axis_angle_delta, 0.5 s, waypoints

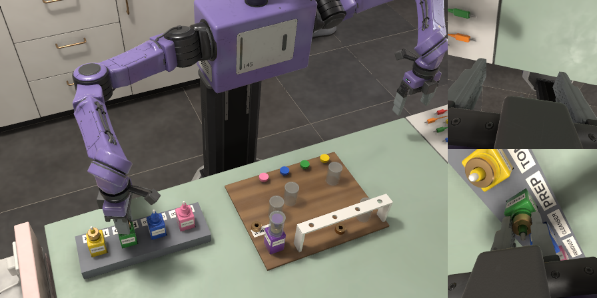R 482 -564 965, 0 0 -100, -89 45 0, 25. L 432 339 981, 0 0 -100, 0 -100 0, 94. Base. Camera 1214 -630 1971, -62 28 -73, 41 91 0

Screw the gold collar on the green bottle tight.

right position: 0.0 -0.1 -0.2; rotation: 0.01 0.02 -1.00 1.4; gripper: 3.9
left position: 0.0 0.0 0.0
base: 0.0 0.0 0.0
